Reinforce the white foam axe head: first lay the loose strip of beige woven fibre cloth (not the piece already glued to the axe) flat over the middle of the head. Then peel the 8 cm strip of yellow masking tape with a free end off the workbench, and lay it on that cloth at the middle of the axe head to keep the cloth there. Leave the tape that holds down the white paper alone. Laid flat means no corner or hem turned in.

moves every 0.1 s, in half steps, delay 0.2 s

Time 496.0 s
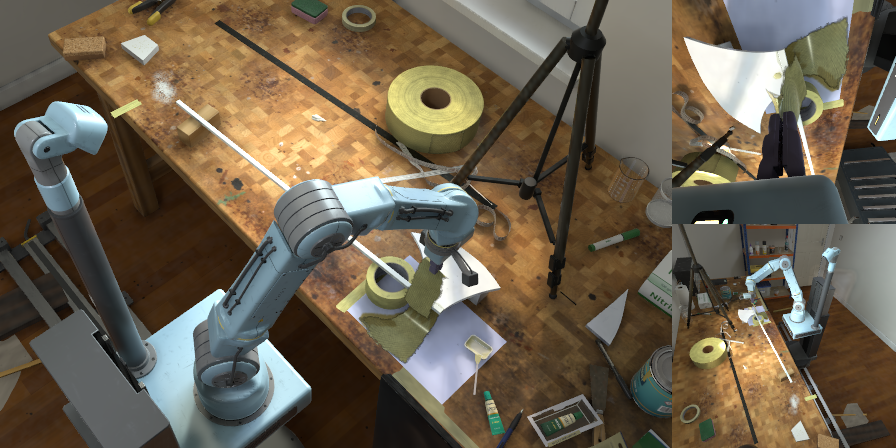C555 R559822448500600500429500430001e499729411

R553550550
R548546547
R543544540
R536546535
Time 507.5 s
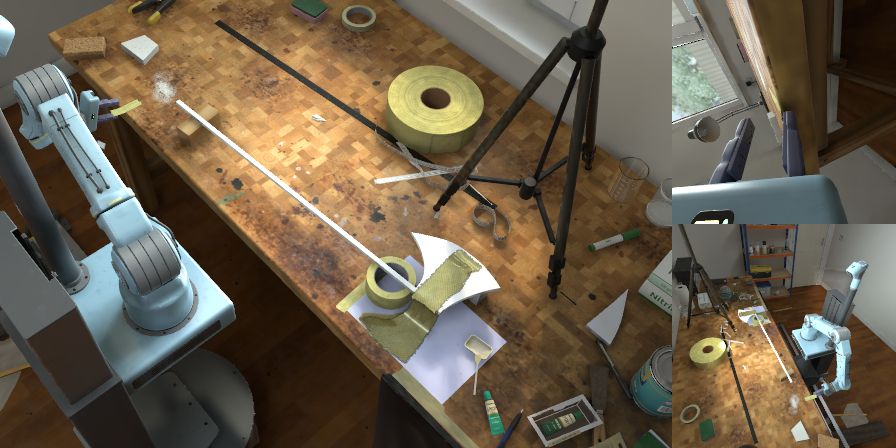C555 R362862588572534561474594478035e355777521

hold
hold
hold
hold
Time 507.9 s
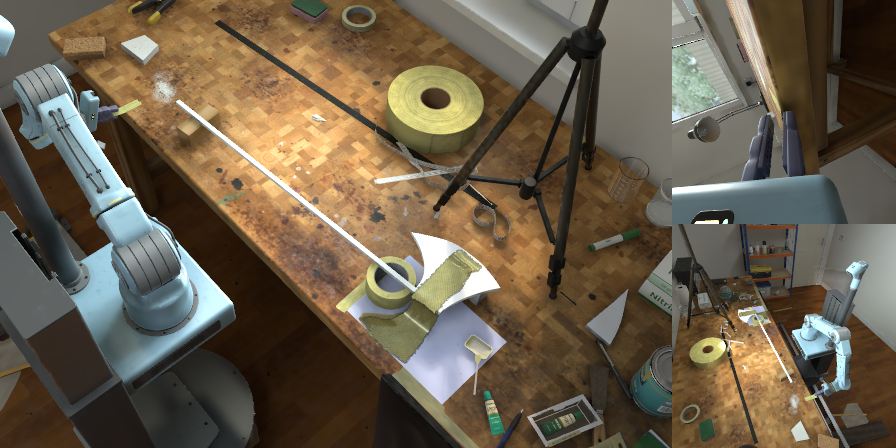C555 R362862588572534561474594478005e356777521

hold
hold
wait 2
R501486502
R506474505
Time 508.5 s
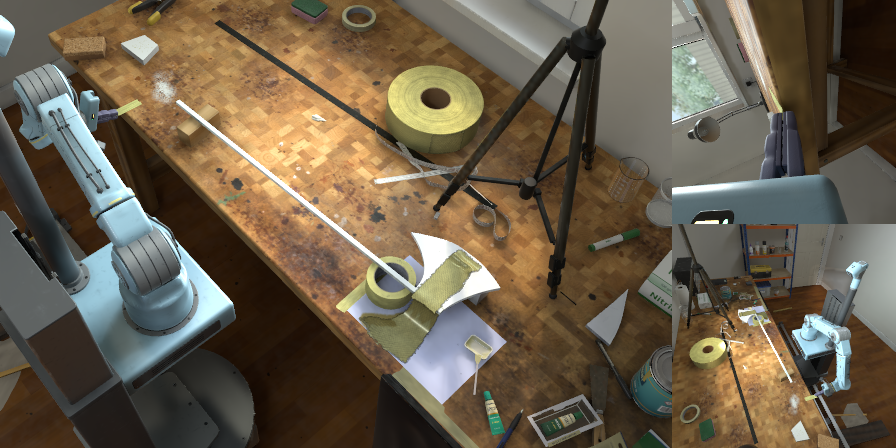C555 R362862588572534561474594478000e356777522

R513468510
R518466514
R522462516
R527458512500502500500
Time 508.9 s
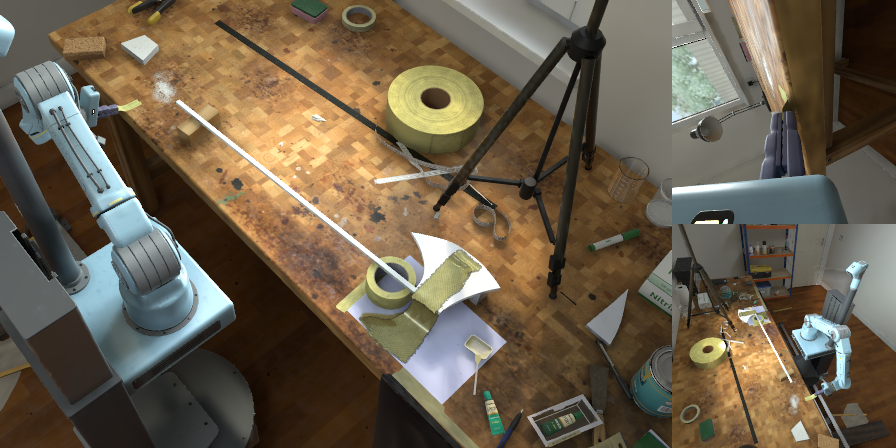C555 R364857589572534561474594478000e357774521

R540442503498506501500
R558426491498512501500
R564420482500514503500
R569422478497514502500e555434473
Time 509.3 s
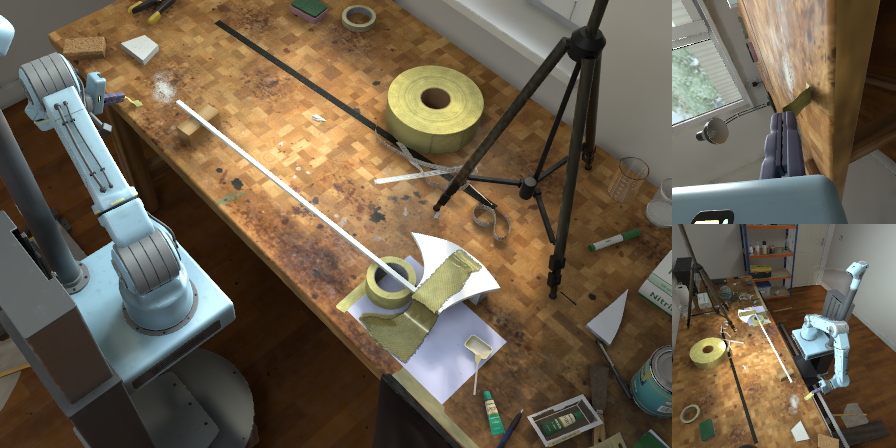C555 R370847592573535559473594478000e363766519

R576430468497516502500
R583444460500518503500
R585460451500518503500
R587474447500520503500
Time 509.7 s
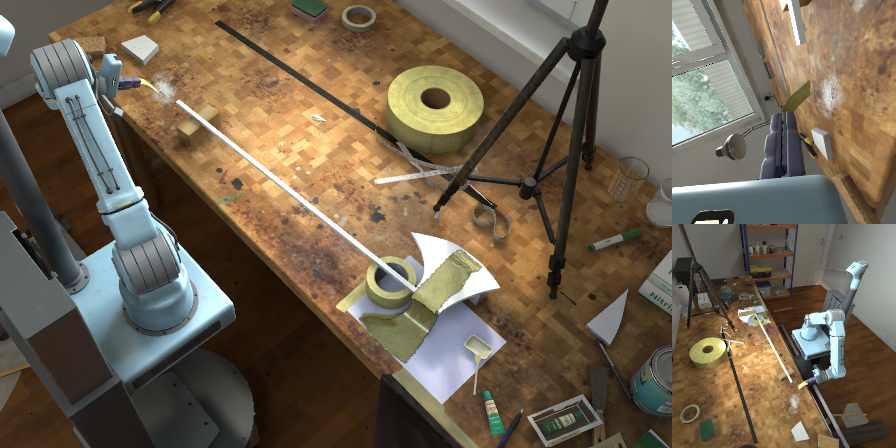C555 R385831586578537551469593480000e374752513

R587486442500520503500
R589494438500520503500
R589498438500518503500
R587500439500518503500
